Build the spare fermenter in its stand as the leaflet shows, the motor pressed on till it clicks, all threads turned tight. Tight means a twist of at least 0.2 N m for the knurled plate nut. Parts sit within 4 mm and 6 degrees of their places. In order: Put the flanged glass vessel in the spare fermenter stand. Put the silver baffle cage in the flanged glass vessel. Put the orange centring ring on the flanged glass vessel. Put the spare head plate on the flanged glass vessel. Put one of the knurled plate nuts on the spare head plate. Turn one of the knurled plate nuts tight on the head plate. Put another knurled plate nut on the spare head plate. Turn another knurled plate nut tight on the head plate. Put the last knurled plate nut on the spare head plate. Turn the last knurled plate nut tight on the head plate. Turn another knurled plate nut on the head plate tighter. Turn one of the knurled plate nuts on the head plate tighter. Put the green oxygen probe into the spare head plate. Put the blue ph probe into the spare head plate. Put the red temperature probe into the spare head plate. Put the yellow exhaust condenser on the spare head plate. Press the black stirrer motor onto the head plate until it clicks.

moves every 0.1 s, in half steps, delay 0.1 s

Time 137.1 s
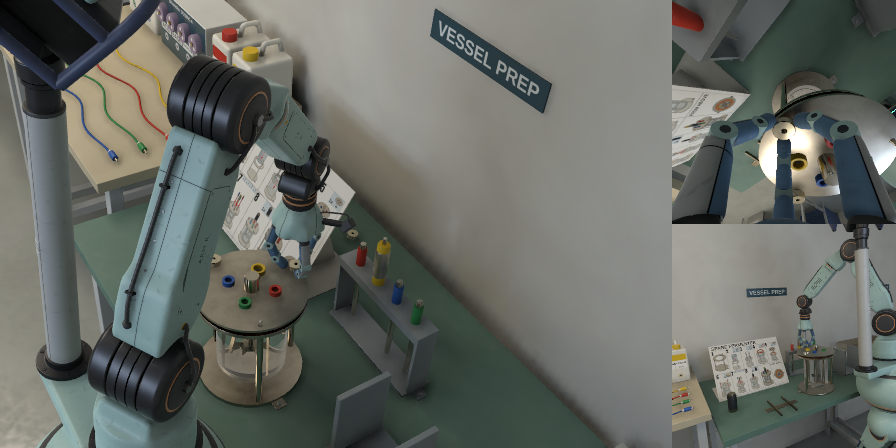C541 R498758517500600498435498424026t500481647i518511646m481511646e472636461

R500502500500592500500t500499499i497498500m504498500
R499500497500612500500i500501500m504498500
R500500500500614500500t500507498i495498497m504497497
R500500500500614500500t500511497i490495495m508494495
R500500500500614500500t500514495i486492493m511491493
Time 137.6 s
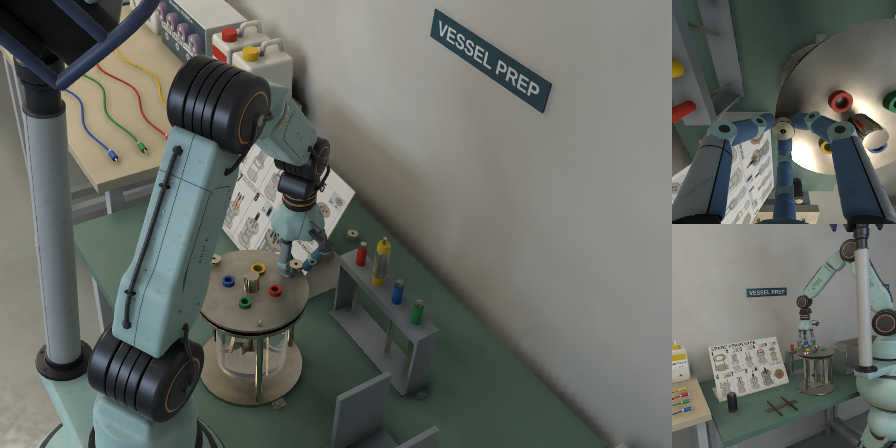C541 R498758517500600498400500505022t500481647i516509646m485510647e472636461

R500500500500616500500m511491493
R500500500500616500500i488492494
R500500500500614500500i489492494m512491493
R500500500500614500500
R500500500501616498500
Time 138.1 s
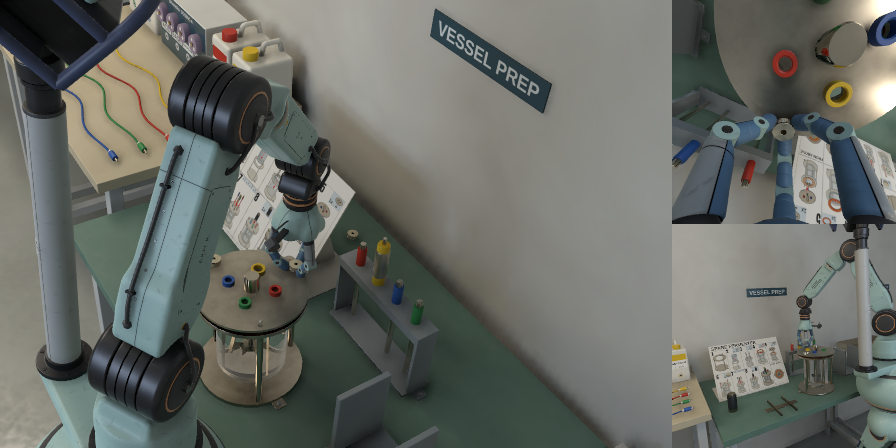C541 R498758517500600497459502591020t500482647i515509646m485510646e472637461

R498500499501614498500
R498500499502616501500
R500500500502616501500
R500500500500614500500
R498500499500614500500
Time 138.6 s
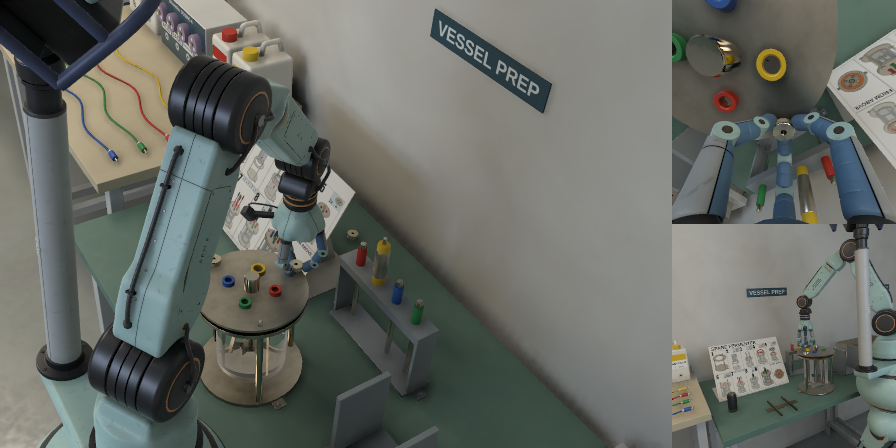C541 R498759517500600498562502579020t500482647i515509646m485510646e472637461

R498500499500616500500
R498500499500616500500i490491494m512490493
R498500499501614498500
R498500499501614498500
R498500499502614501500
